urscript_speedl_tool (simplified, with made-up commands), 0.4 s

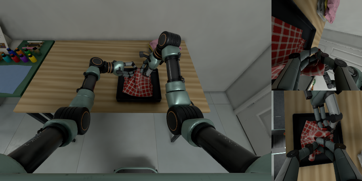R 44 528 499, -40 91 11, 4 -10 99, 0, tips 0 -5 142, 12 7 145, -12 6 144. L 4 559 546, 89 38 24, 32 -91 25, 0, tips 0 6 143, 12 -5 145, -12 -6 145. Base. Head 0 54. Camera 1478, 0 81 58, 100 0 0

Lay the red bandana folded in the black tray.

right: speedl(in_tool([-0.007, 0.004, 0.006, -0.04, 0.01, -0.05]), a=5)
right: rq_move(255)
right: set_thumb([0.000, 0.000, 0.000])
right: set_index([0.000, 0.000, 0.000])
right: set_middle([0.000, 0.000, 0.000])
left: speedl(in_tool([0.017, -0.005, -0.035, -0.11, 0.09, 0.31]), a=5)
left: rq_move(254)
left: set_thumb([0.000, 0.000, 0.000])
left: set_index([0.000, 0.000, 0.000])
left: set_middle([0.000, 0.000, 0.000])
set_base([0.000, 0.000, 0.000])
set_head([0.00, 0.00])
